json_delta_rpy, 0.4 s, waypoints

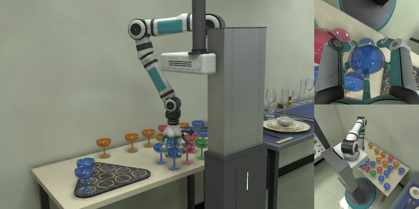R 227 100 830, 0 0 -100, 46 89 0, 82, tips 0 -50 147, 49 -16 147, 29 39 147, -29 40 147, -46 -15 147. Base. Camera -978 1059 1398, 80 -57 -20, -59 -81 -3

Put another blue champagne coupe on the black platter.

{"arm": {"position": {"x": -0.1, "y": 0.4, "z": 9.5}, "rotation": {"roll": 0.0, "pitch": 0.0, "yaw": 0.5}, "grip": 0.40, "thumb": {"thumb_x": 0.0, "thumb_y": 16.4, "thumb_z": -4.4}, "index": {"index_x": -23.4, "index_y": 7.2, "index_z": -6.2}, "middle": {"middle_x": -14.1, "middle_y": -19.2, "middle_z": -7.0}, "ring": {"ring_x": 13.2, "ring_y": -19.3, "ring_z": -7.0}, "little": {"little_x": 21.4, "little_y": 7.1, "little_z": -7.0}}, "base": {"forward": -0.1, "left": -0.1, "turn_left": 0.0}}
